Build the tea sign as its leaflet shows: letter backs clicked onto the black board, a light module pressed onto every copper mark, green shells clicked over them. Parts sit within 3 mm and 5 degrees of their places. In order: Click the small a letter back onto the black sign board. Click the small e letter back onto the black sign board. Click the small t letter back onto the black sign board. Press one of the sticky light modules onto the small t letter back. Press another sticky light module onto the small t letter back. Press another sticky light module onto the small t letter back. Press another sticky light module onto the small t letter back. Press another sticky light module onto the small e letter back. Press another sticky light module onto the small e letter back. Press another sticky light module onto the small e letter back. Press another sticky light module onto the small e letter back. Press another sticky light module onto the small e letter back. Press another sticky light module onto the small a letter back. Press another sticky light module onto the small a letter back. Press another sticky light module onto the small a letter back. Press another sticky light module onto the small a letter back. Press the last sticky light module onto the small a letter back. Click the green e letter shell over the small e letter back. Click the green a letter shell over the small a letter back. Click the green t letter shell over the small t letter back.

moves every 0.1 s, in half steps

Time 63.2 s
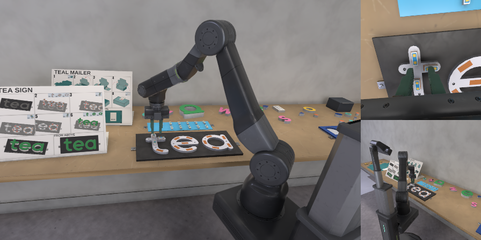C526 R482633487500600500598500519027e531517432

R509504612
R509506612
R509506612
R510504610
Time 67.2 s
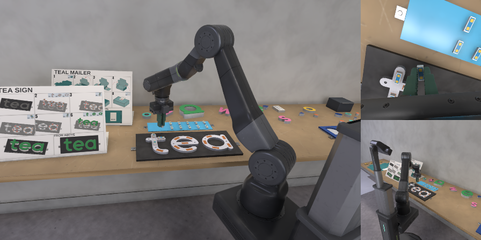C526 R486633498500600501579500561011e532520441

R509498376498448500500
R507498377500450500500
R507498379500450500500
R507500389498454500500
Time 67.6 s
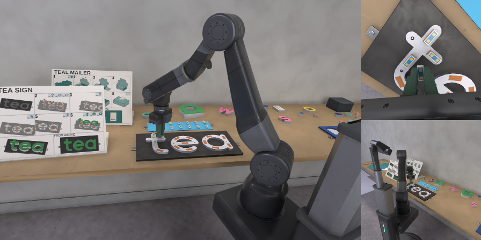C526 R488633472500600501551499586011e536512426

R508500406498462500500
R507498432498472500500
R505498454500480500500
R502498476
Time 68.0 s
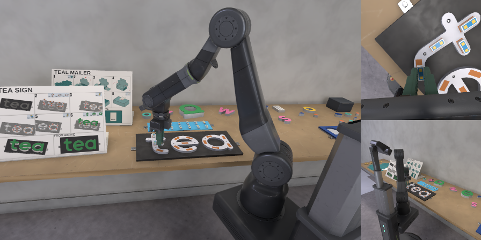C526 R488633458500600501533499594011e539508418

hold
hold
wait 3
R502500500
hold
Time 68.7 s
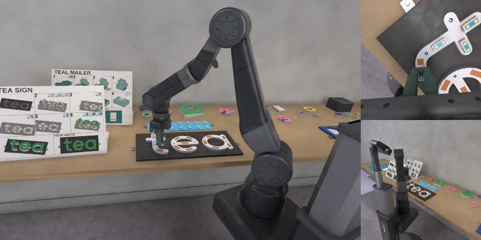C526 R488633458500600500533500594011e539508417

hold
R504498501
hold
R502498500
R500506498
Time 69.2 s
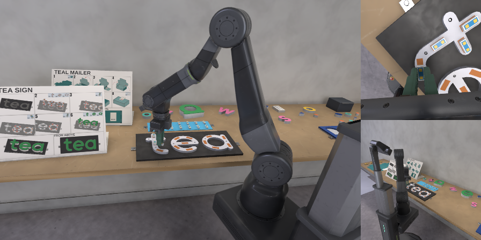C526 R489633458500600500533500594011e539508417

R502522498
R502530500
R502528500
R502522498
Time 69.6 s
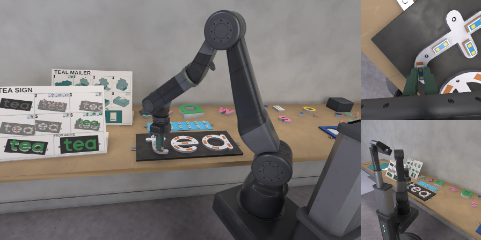C526 R488638458500600500533500594011e535510419

R502518498
R502514498
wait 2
R502504500
R502504500500500500513
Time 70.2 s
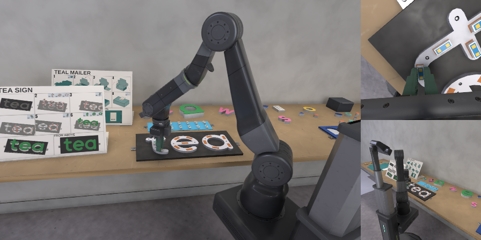C526 R488640458500600500533500594011e534511420

hold
hold
hold
hold
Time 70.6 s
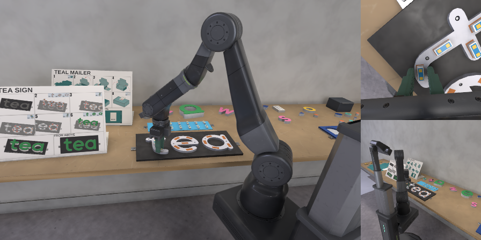C526 R488641458500600500533500594024e534511420

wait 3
R502480498
R503462505500502500503
R508460532500516500500
R514470566500532500500
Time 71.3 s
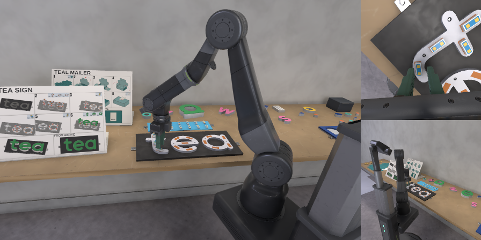C526 R489635461500600500538500593024e537509420

R518486597500546500500
R523500614500554500500
R524506623500558500500
R524504623500560500500
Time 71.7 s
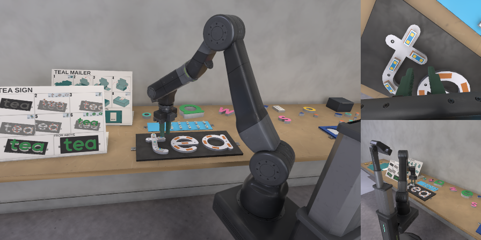C526 R493634484500600500570500572027e537513432

R524504621502560500500
R523504616502558500500
R521504604502552500500
R520504589502544500500
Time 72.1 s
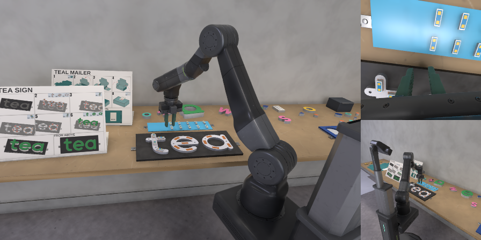C526 R498635509500600500593500536027e536521446

R514502566502532500500
R510500545500522500500
R504498521
hold
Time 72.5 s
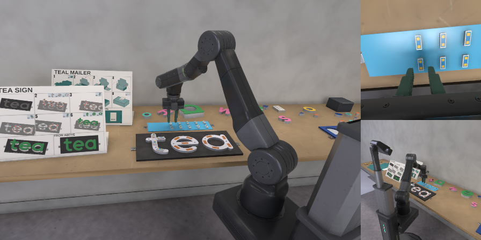C526 R500636520500600499598500519027e536525453

R500498498502500500500
hold
hold
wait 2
R502518498
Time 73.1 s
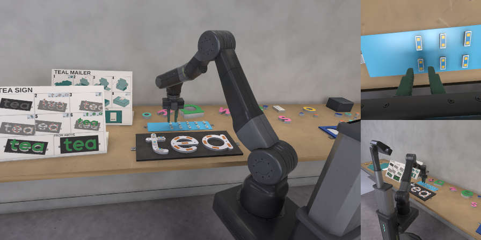C526 R500636520500600500598500519027e536525453

R502536498
R502542500
R500534500500500500473
R500522498
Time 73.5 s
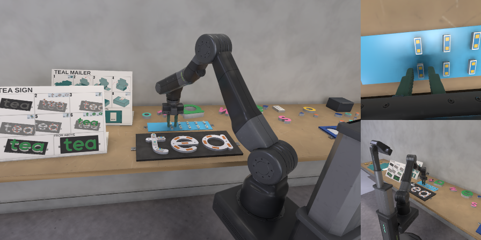C526 R500644520500600500598500519027e534529456

R500510498
hold
hold
hold
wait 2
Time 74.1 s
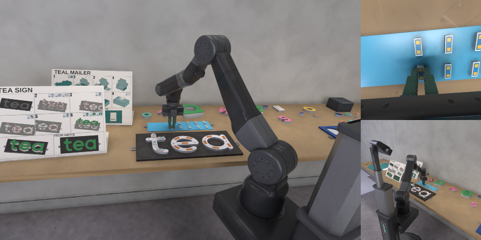C526 R500645520500600500598500519011e534529456

R502484498
R503466496500498500500
R510444488500490500500
R522438472500476500500
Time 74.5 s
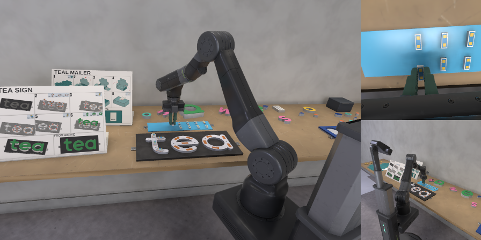C526 R501637519500600500597500524011e536526453

R541454445500452500500
R558480421500432500500
R566494411500424500500
R565498413500424500500
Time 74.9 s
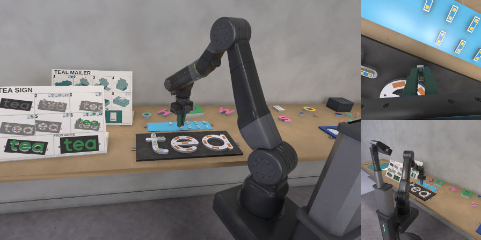C526 R513633502500600501574500568011e545514442

R557498423498434500500
R546498438498446500500
R533500455500460500500
R522500470500474500500
